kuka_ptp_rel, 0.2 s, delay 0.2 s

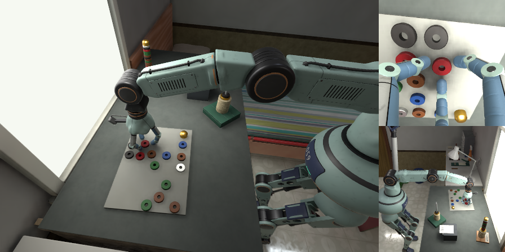R joints -8 72 28 -2 72 113, 678 97 27, -1 -1 -100, -26 -97 1, 41, tips 0 -28 146, 25 14 147, -25 14 146. Torso joints 263. Base. Camera 445 460 573, 12 -66 -74, -97 -24 5

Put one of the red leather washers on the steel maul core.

PTP_REL {A1 0.00, A2 0.10, A3 -0.17, A4 0.00, A5 0.07, A6 0.00}
GRIP(35.4)
SET_thumb({thumb_x 0.0, thumb_y 3.8, thumb_z -0.1})
SET_index({index_x -4.6, index_y -2.6, index_z -0.2})
SET_middle({middle_x 4.1, middle_y -2.3, middle_z -0.1})
